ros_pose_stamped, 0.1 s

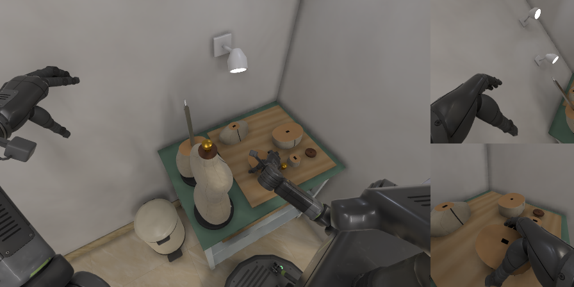R 418 -343 775, 53 -7 -85, -5 -100 5, 96, tips 16 -22 118, 21 113 120, 4 113 121, -13 113 117, -28 113 96. L 644 144 1316, 33 -47 -82, -47 67 -57, 96, tips 15 12 123, 21 -106 124, 4 -106 125, -13 -107 122, -28 -104 102. Base. Camera 164 170 1640, 44 -41 -80, -72 -70 -3
right_pose: {position: {x: 0.4178, y: -0.3430, z: 0.7748}, orientation: {x: 0.960, y: -0.019, z: 0.276, w: 0.033}}
right_gripper: {position: 0.0960}
right_thumb: {thumb_x: 0.0159, thumb_y: -0.0218, thumb_z: 0.1178}
right_index: {index_x: 0.0212, index_y: 0.1133, index_z: 0.1196}
right_middle: {middle_x: 0.0043, middle_y: 0.1134, middle_z: 0.1210}
right_ring: {ring_x: -0.0125, ring_y: 0.1133, ring_z: 0.1172}
right_little: {little_x: -0.0284, little_y: 0.1131, little_z: 0.0959}
left_pose: {position: {x: 0.6438, y: 0.1443, z: 1.3163}, orientation: {x: -0.287, y: 0.909, z: -0.287, w: 0.091}}
left_gripper: {position: 0.0960}
left_thumb: {thumb_x: 0.0150, thumb_y: 0.0120, thumb_z: 0.1231}
left_index: {index_x: 0.0211, index_y: -0.1057, index_z: 0.1242}
left_middle: {middle_x: 0.0040, middle_y: -0.1062, middle_z: 0.1253}
left_ring: {ring_x: -0.0126, ring_y: -0.1069, ring_z: 0.1215}
left_little: {little_x: -0.0281, little_y: -0.1044, little_z: 0.1022}
base: {forward: 0.0000, left: 0.0000, turn_left: 0.000}

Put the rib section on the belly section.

right_pose: {position: {x: 0.4179, y: -0.3433, z: 0.7748}, orientation: {x: 0.960, y: -0.019, z: 0.276, w: 0.033}}
right_thumb: {thumb_x: 0.0189, thumb_y: -0.0098, thumb_z: 0.1238}
right_index: {index_x: 0.0232, index_y: 0.0993, index_z: 0.1246}
right_middle: {middle_x: 0.0033, middle_y: 0.1004, middle_z: 0.1240}
right_ring: {ring_x: -0.0155, ring_y: 0.0993, ring_z: 0.1212}
right_little: {little_x: -0.0278, little_y: 0.1137, little_z: 0.0957}
left_pose: {position: {x: 0.6438, y: 0.1442, z: 1.3164}, orientation: {x: -0.287, y: 0.909, z: -0.287, w: 0.092}}
left_index: {index_x: 0.0211, index_y: -0.1056, index_z: 0.1242}
